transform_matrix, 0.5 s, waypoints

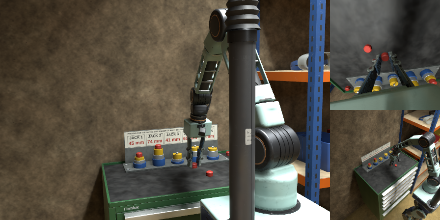R 515 36 60, 20 3 -98, -13 99 0, 27. Base. Camera -647 432 440, 96 -23 -13, -24 -97 -3
matrix: -0.969 -0.135 0.205 0.515 -0.131 0.991 0.031 0.036 -0.207 0.003 -0.978 0.060; gripper: 0.027
base: 0.000 0.000 0.000

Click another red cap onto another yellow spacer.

matrix: -0.977 -0.068 0.203 0.633 -0.065 0.998 0.020 0.055 -0.204 0.007 -0.979 0.099; gripper: 0.016
